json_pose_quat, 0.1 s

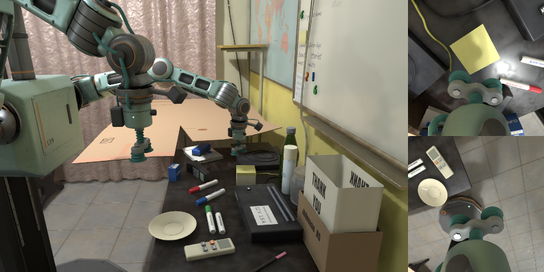R 500 -318 339, 0 0 -100, 0 -100 0, 40. L 710 249 126, 1 1 -100, -71 -70 -2, 40. Camera 672 -828 541, -9 95 -30, 100 8 -3
{"right": {"position": [0.500, -0.318, 0.339], "rotation": [0.001, 1.000, 0.000, 0.000], "gripper": 0.040}, "left": {"position": [0.710, 0.249, 0.126], "rotation": [0.008, -0.922, 0.387, -0.001], "gripper": 0.040}}

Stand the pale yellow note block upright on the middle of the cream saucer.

{"right": {"rotation": [0.000, 1.000, 0.000, 0.000]}, "left": {"position": [0.733, 0.236, 0.122], "rotation": [0.000, -0.924, 0.381, -0.002]}}
